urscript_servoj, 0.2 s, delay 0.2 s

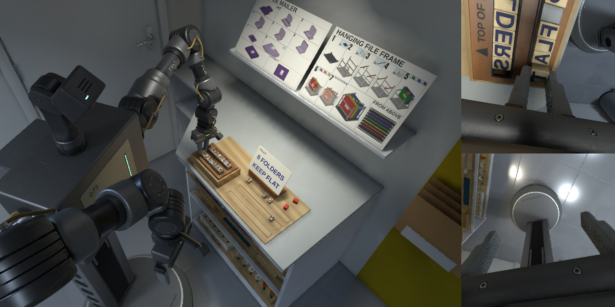R joints 143 16 -115 129 -50 34 -156, 371 -110 434, 0 0 -100, 0 -100 0, 110. L joints 10 103 -70 122 -34 -8 72, 159 545 99, -7 -11 -99, -53 -84 13, 21. Torso joints 816. Camera 597 -426 1223, -20 65 -73, 94 33 3
servoj([2.5020, 0.2729, -2.0140, 2.2491, -0.8704, 0.5992, -2.7224]) # right
rq_move(0) # right
servoj([0.1829, 1.7990, -1.2189, 2.1295, -0.5875, -0.1318, 1.2547]) # left
rq_move(206) # left
set_torso([0.816])

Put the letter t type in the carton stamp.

servoj([0.1803, 1.7788, -1.2230, 2.1252, -0.5749, -0.1730, 1.2539]) # left
rq_move(218) # left
